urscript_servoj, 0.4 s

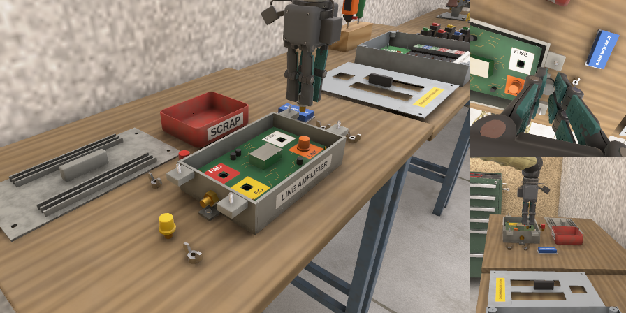R joints 146 51 38 108 -60 -79 50, 677 -342 107, 0 1 -100, -21 -98 -1, 14. Torso joints 453. Camera 466 253 352, 44 -73 -52, -86 -51 -1
servoj([2.5565, 0.8947, 0.6690, 1.8836, -1.0494, -1.3740, 0.8800])
rq_move(223)
set_torso([0.453])

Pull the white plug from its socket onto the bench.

servoj([2.6238, 1.0729, 0.5695, 1.9080, -1.1655, -1.4282, 0.7800])
rq_move(254)
